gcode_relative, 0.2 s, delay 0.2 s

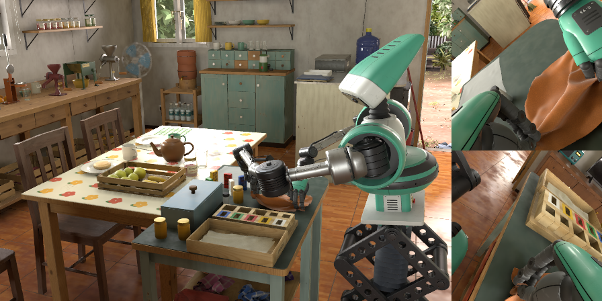R 336 -134 816, 1 0 -100, 13 99 0, 0, tips 15 44 124, 26 53 126, 6 57 124, -10 40 60, -21 39 54. L 511 -85 878, -1 -1 -100, -3 100 -1, 0, tips 14 -40 122, 24 -44 123, 5 -52 124, -10 -43 56, -22 -42 51. Base. Camera -79 1595 1594, 38 -88 -29, -92 -39 -2

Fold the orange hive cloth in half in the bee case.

T1 G91 G1 X-0.6 Y1.9 Z5.9
T1 M100 (ring) -0.9 0.6 -1.4
T1 M100 (little) -0.2 0.5 -0.9
